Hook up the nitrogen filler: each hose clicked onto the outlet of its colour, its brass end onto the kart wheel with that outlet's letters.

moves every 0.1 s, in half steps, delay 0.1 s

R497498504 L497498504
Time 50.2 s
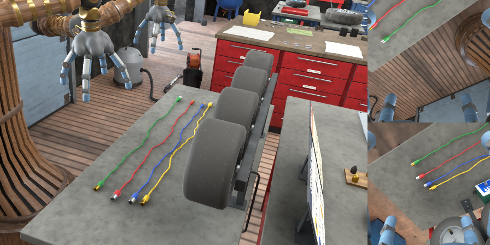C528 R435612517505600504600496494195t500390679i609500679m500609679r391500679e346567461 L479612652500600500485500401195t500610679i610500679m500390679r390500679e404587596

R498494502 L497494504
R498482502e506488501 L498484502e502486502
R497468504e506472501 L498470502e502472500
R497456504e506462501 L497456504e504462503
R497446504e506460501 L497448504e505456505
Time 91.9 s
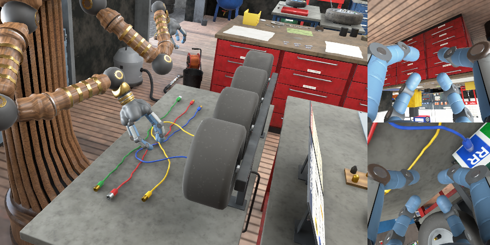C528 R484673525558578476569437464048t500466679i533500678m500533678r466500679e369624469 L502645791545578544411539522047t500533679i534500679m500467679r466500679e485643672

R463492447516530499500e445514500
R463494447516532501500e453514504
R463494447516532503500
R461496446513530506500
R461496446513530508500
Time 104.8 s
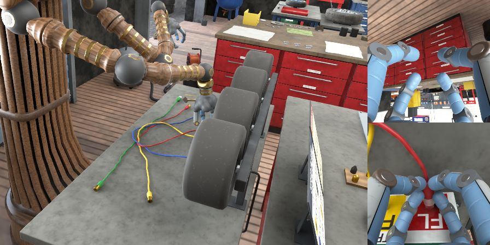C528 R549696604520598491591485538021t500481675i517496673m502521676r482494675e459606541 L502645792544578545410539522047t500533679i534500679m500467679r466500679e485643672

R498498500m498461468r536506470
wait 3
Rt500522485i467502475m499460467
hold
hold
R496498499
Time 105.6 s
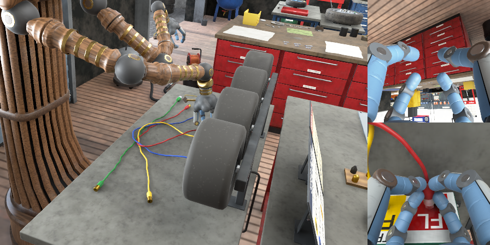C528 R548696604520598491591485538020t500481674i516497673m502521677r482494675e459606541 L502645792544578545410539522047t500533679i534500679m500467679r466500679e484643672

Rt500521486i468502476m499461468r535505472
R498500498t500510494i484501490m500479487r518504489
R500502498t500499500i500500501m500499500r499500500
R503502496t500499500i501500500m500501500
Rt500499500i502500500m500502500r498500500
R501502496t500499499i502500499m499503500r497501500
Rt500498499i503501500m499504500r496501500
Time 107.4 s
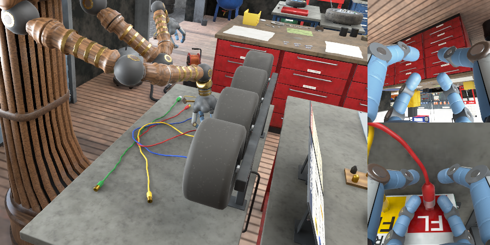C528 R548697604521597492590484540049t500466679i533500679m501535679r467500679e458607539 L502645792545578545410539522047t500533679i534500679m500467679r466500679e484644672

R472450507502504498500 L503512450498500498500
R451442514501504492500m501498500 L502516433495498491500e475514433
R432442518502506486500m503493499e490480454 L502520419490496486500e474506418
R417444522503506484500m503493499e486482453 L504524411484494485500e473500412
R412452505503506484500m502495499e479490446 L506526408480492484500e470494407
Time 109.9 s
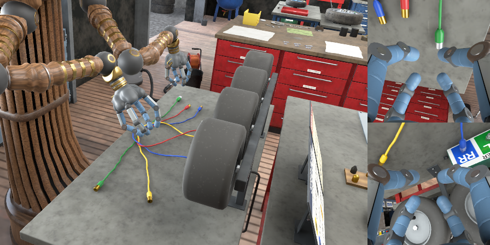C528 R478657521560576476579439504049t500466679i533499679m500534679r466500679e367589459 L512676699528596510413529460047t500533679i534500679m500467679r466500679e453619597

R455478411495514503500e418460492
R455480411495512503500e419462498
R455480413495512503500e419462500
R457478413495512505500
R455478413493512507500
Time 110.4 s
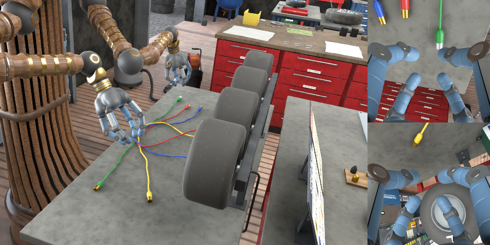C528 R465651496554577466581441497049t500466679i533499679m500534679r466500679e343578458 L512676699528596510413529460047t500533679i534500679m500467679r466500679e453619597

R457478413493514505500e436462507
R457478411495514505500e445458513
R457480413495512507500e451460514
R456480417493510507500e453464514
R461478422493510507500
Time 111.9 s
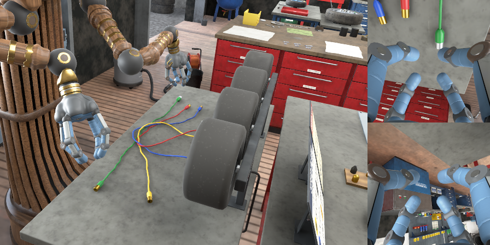C528 R444642453538578451586450487049t500466679i533499679m500534679r466500679e319561464 L512676699528596510413529460047t500533679i534500679m500467679r466500679e453619597

R499498508 L497500504
hold
L499500504
hold
hold
L498524498503498507500
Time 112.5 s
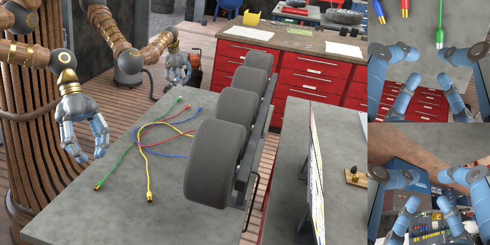C528 R444642454538578451586450487049t500466679i533499679m500534679r466500679e319561464 L512676699528596510413529460047t500533679i534500679m500467679r466500679e453619597

L499550494505498515500
L499566494506496521500
L499572494508494524500
L500570498509496520500
L501560504506498513500e496520509
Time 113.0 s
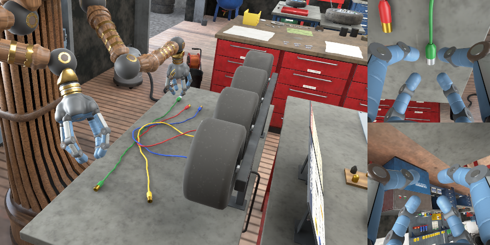C528 R444642454538578451586450487049t500466679i533499679m500534679r466500679e319561464 L511692698511598516411517458047t500533679i534500679m500467679r466500679e450624598

L501546508
L501534508
L501524504500500500500
L500516502
L500510502
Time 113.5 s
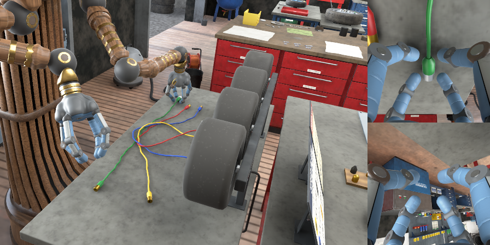C528 R444642454538578451586450487049t500466679i533499679m500534679r466500679e319561464 L511701699506598518410514458046t500532678i533499678m500467679r466500679e449629600

L500510502t500498501i497501501m500504500r504500500
Lt500496498i491501497m500510496r510500496
Lt500488495i481501491m500521490r521500490
Lt500483492i474501486m500527485r527500485
Lt500487494i480500489m500521489r521499489
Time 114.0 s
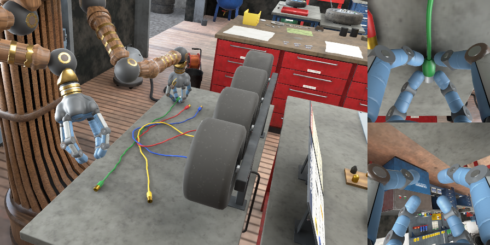C528 R444642454538578451586450487049t500466679i533499679m500534679r466500679e320561464 L512703699506598518410513458025t500523674i522500674m501478674r478502674e449630601

Lm499518491r518498491
Li483500491r518498490
Lt500490495i484500491m498517490r517497490
Li483501491r518497490
hold
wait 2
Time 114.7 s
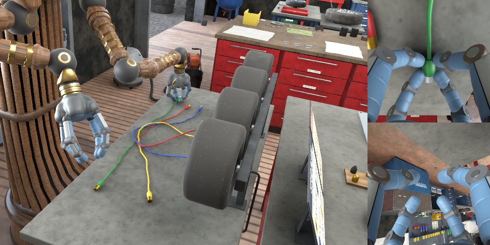C528 R444642454538578451586450487049t500466679i533499679m500534679r466500679e320561464 L512702699506598518410514458025t500523675i522500674m501478675r478502675e449630600

L500484502
L504464501498500500500
L511442498497502495500
L517426495493504493500e522460492
L526414488490506488500e530448491
L537406488488508486500e534444494
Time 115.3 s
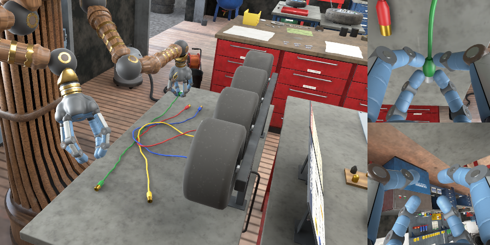C528 R444642454538578451586450487049t500466679i533499679m500534679r466500679e319561464 L514691698510598516410515459025t500523675i522500674m501478675r478502675e452624599

L543404487489508484500e533446498
L546406484489510484500e533442500
L546408484490510486500e531442499
L546408482490510486500e528442501
L546410480491512484500t500489494m497518490r518496489e526442503
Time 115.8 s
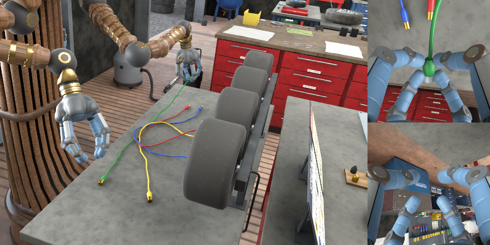C528 R444642454538578451586450487049t500466679i533499679m500534679r466500679e319561464 L528663692526597504410525465025t500523675i522500674m501478675r478502675e463605599

L547410478491514484500e522442500
L542412469491514484500e513446496
L538414458493514484500e498452487
L527422440495514485500e478454474
L517434426496516487500
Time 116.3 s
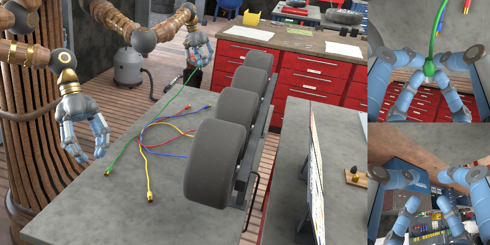C528 R444642454538578451586450487049t500466679i533499679m500534679r466500679e319561464 L540638682539592492410536475025t500523675i522500674m501478675r478502675e464591596

R498498502 L505448414496518487500
L494462406498518487500
L483478403500518488500e418502449
L475490400502520488500e409510451
L471496399504522491500e404520455
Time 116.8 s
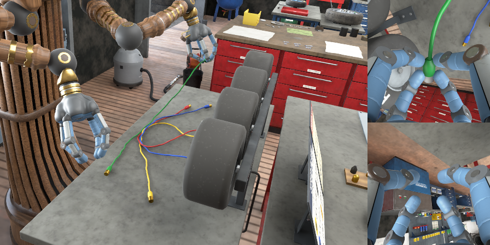C528 R444642454538578451586450487049t500466679i533499679m500534679r466500679e319561464 L540628658547587485412545488025t500523675i522500674m501478675r478502675e450589586

L469498401505522493500e407524463
L469500401507522493500e404528469
L471504401509524494500m496518489r518495489e407530475
L471510401511526496500e410530480
L471518403513526498500e415536487
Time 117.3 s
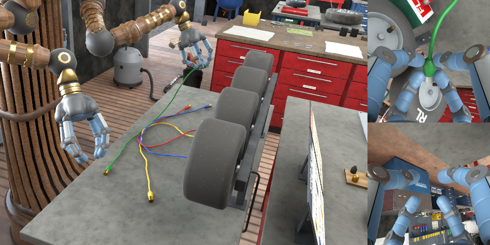C528 R444642454538578451586450487049t500466679i533499679m500534679r466500679e320561464 L532627630550585481415552510025t500523675i522500674m501478675r478502675e423595576

L470530405513526498500e418542493
L471542410514528499500e427546501
L474552416514528500500e434550505
L475562422516528501500e445550511
L478572431516530503500e455550512
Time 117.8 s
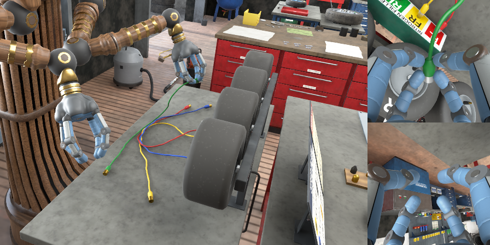C528 R444642454538578451586450487049t500466679i533499679m500534679r466500679e320561464 L524639601545587481423549541025t500523675i522500674m501478675r478501675e399610576

L479580437516530503500e466554518
L481586446515530505500e474554520
L482588450517530505500e482548519
L486590453517528507500e489544518
L486590451515528509500e495542519
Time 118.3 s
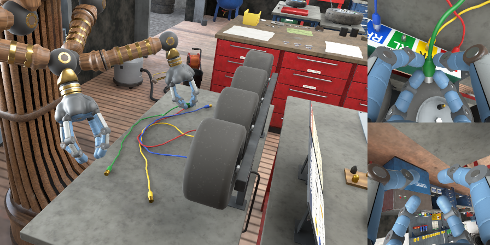C528 R444642454538578451586450487049t500466679i533499679m500534679r466500679e320561464 L519663585537592485437537568025t500523675i522500674m501478675r478501675e392624581

L490592452515528509500e505538519
L494590452513526508500r519494489e513532517
L504582454512524510500e526522513
L512572457510520510500e537514509
L523556463507514507500e546506504
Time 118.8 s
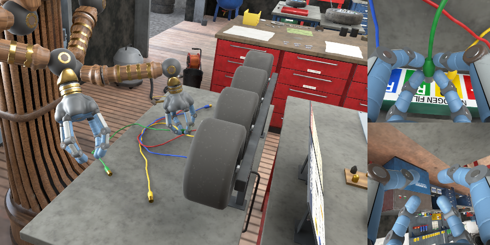C528 R444642454538578451586450487049t500466679i533499679m500534679r466500679e320561464 L517688571525596491453520586025t500523675i522500674m501478675r478501675e397632585

L530540469505510505500e548500503
L532522479e545494500
L526510488
L515500497498500500500
hold
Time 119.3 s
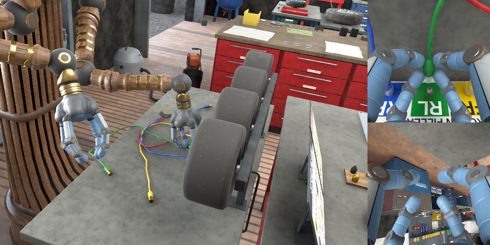C528 R444642454538578451586450487049t500466679i533499679m500534679r466500679e320561464 L525697564521598493458515589025t500523675i522499674m501478675r478501675e407631586

L500496502
hold
Lm495519489r519493489
hold
L506498501
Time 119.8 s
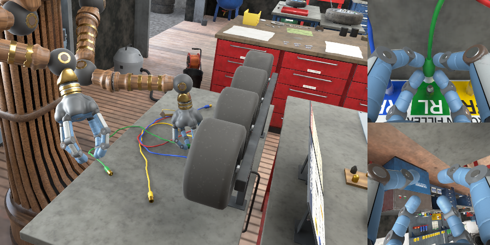C528 R444642454538578451586450487049t500466679i533499679m500534679r466500679e320561464 L525696564521598493458516589025t500522675i522499674m501478675r478501675e407631586

L514498499
L521498498500498500500
L523498498
L521496498
L517496497
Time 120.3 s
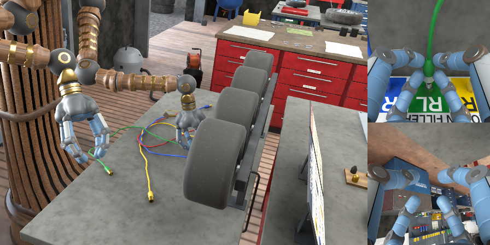C528 R444642454538578451586450487049t500466679i533499679m500534679r466500679e320561464 L529696563521598493457515589025t500522675i522499674m501478675r478501675e411630586

L515498497
L515498497
L513498498
hold
hold
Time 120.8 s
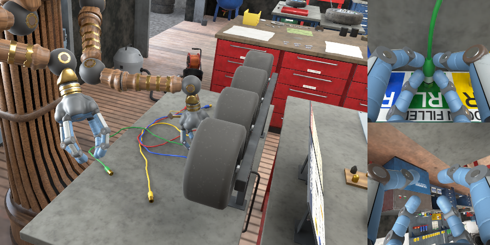C528 R444642454538578451586450487049t500466679i533499679m500534679r466500679e320561464 L533696562520598493457515589025t500523675i522500675m502478675r478501675e416629586

Lm493519489
hold
L506498501t500482489i472501482m494530479r529493480
L510498500t500478485i467501476m494535473r534493474
L513496498t500477485r535493474
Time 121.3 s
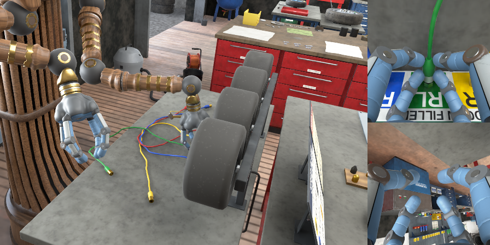C528 R444642454538578451586450487049t500466679i533499679m500534679r466500679e320561464 L534696562521598493457515589024t500522675i522500674m502479675r478501675e416629586

L515496497i466501476m493535473
L519498495
L521498494i466500475m498534474r534498474
L519498495e519486497
Le521484498
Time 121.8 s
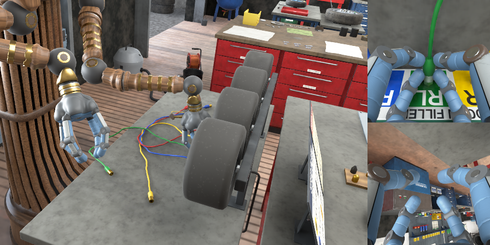C528 R444642454538578451586450487049t500466679i533499679m500534679r466500679e320561464 L535696561521597493458516589024t500523675i522501674m503480675r479502675e418629586

hold
hold
hold
L508496499
L500496502
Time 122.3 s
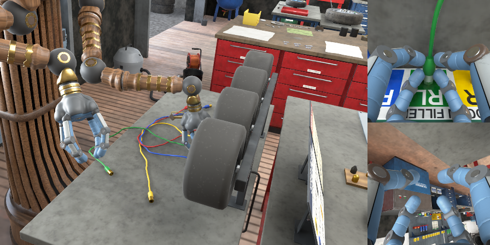C528 R444642454538578451586450487049t500466679i533499679m500534679r466500679e320561464 L535696561523597493458517589024t500524675i522502674m503480674r479503674e417628586

L493496503
L491496505
L491496505
Lt500478485m498535472r535499473
hold
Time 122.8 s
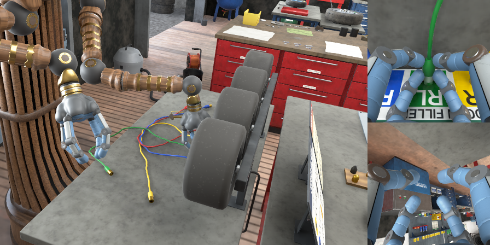C528 R445642454538578451586450487049t500466679i533499679m500534679r466500679e320561464 L535696562522597493457516589024t500521674i521499674m502478675r479501675e416628586

hold
L498498502500500500500t500479487i467502476m499537471r536499472
hold
L497498504
hold
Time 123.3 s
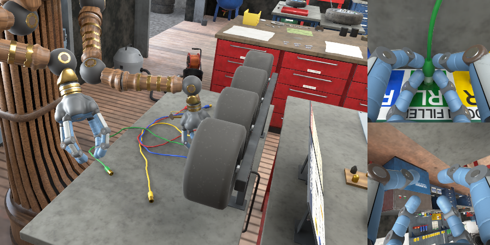C528 R444642454538578451586450487049t500466679i533499679m500534679r466500679e319561464 L535696562522597493457516589023t500521674i521499674m502478675r479501675e416628586

hold
L498498502
hold
Lt500480487i467503477m500537471r536498472
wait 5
Lt500486492i476503485m500528481r527498482
Lt500496498i492501497m500509496r509499496
L495498503500500502500t500501500i501500500m500499500r499500500
Lt500501500r499500500
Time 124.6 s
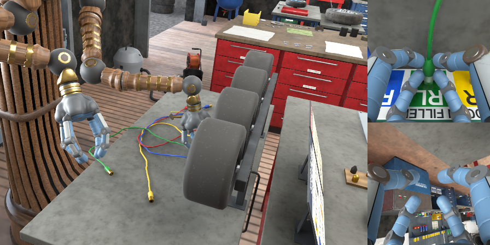C528 R444642454538578451586450487049t500466679i533499679m500534679r466500679e320561464 L535696562521597493457516589024t500522675i522499675m502479675r478502676e417628586

Lt500502499i502500499m499497500r498500499
Lt500502500r499500500
hold
Lt500499500m499499500r500499500
Lt500499500
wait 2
R512508512 L489480506
R526520525 L476462510
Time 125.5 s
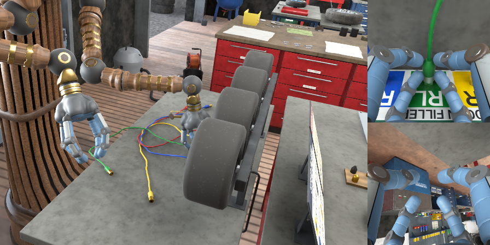C528 R444643454538578451586450487049t500466679i533499679m500534679r466500679e320561464 L534696562521598493457515589029t500524674i524499674m502475675r476501676e417628586

R540532536503502494500 L459448515497498495500t500502501i503501502m500496501r496500501
R550538541504504487500t500502500i498501500m500497500r502500500 L443440522495494491500t500506503i506501503m499494502r494500502e427500489
R557544547509508483500t500503499i495501498m500494498r505500498 L425440531496492489500t500508504i507501504m499493503r493499503e408504492
R562548552515510484500t500514494i480500491m500480491r520500491e559580488 L418446540496492489500t500507503i506501503r494499502e404512501
R567550555522510488500t500501500i499500500m500499500r501500500e567574492 L436452564495490491500i504501502m500496502e423516509
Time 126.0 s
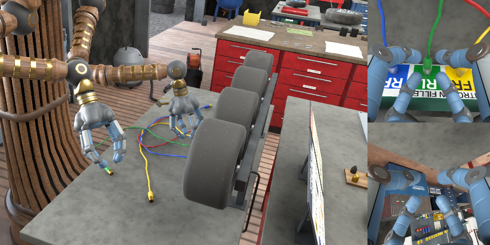C528 R460655466544578455579443478036t500471677i527500676m500527676r472500676e335580459 L517680568529595490454523586043t500531678i531500678m500469678r469500678e394629584

R569550555526512492500t500509496i487500494m500487494r513500494e570568494 L463454585495490491500t500502501i503500501m500498501e450514509
R566548550528512501500t500494504i509500505m500509505r491500505 L484460599495490491500e474514508
R563544548531512508500 L500462604495488491500e493512507
R559538545530512512500r491500505 L510464603495488491500t500501500e509510506
R555536542526510513500 L514464604497488491500e522508504
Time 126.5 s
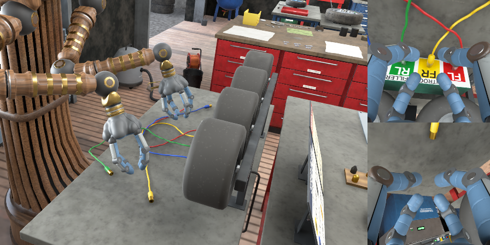C528 R478669479537589472576454454040t500470679i529500678m500529679r470500678e357593458 L514668593540591488449533580047t500533679i533500678m500467679r467500678e387633586

R548530537522508512500 L518466605497488491500e530506501
R539524533516506511500i501500500 L520466603495488491500e536504500
R530518526509504506500 L521466601495486491500e542504501
R523512520 L521466601495486491500e549502501
R510506512 L521466601495488491500e555500500
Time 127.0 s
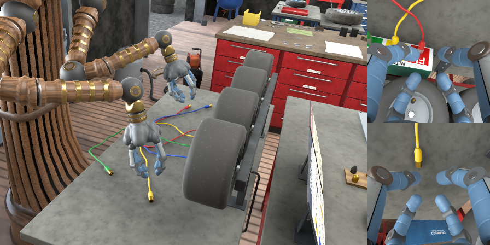C528 R488676487529594483576467445042t500469679i530500679m500530679r470500679e371597460 L519660618547587489444540573047t500534679i533500678m500467679r467500678e395634587

L519466601497488491500e560498503
L521466601497486491500e566496506
L521466601497486493500e574494507
L521466601497486493500e579490510
L521466601497486493500e583488515
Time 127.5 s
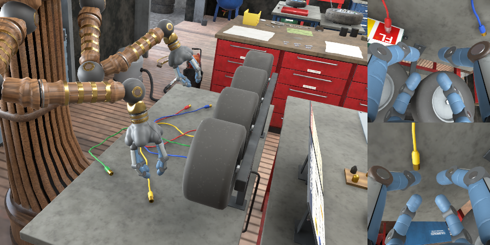C528 R489676488529594483576466445042t500469679i531500679m500530679r470500679e372598461 L526649649555583493438547563047t500534679i533500678m500467679r467500678e418632588

R500496502 L518468603499486494500e584488519
L516470604499486496500e585490523
L510474603499486496500e584488529
L506476605501486496500e580488532
L499482608501486496500e577492538
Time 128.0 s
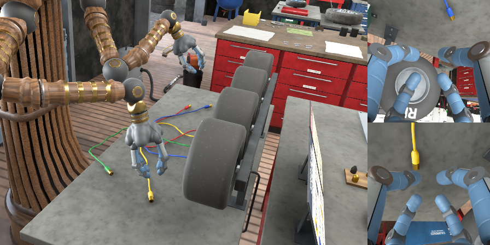C528 R489676488529594483576466445042t500469679i531500679m500530679r470500679e372598461 L530642677559581499432550554047t500534679i533500678m500467679r467500678e442628596

L495484609500484498500e574492540
L489488608502484498500e569496545
L485492607504484499500e563500548
L479498606504486499500e558502551
L475500605504486501500
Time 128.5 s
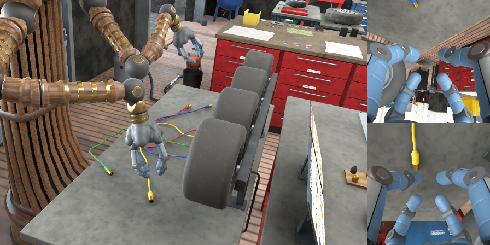C528 R489676488529594483576466445042t500469679i531500679m500530679r470500679e372597461 L527639706560580509426550545047t500534679i533500678m500467679r467500678e463627609

L471504605504484501500
L469506604504484501500e547508557
L468508602506484501500e542506558
L468506602506486501500e540510560
L465506604506486501500e537514566
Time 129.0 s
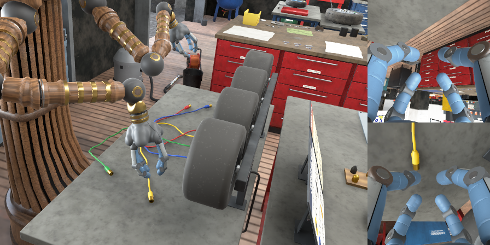C528 R489676488529594483576466445042t500469679i531500679m500530679r470500679e372598461 L519641734557580520420547536047t500534679i533500678m500467679r467500678e477628627

L465508604508484501500e531510564
L467508604508484501500e529510564
L468506602508486501500e527510568
L468508602508486501500e522512569
L468508602508486501500e520510569
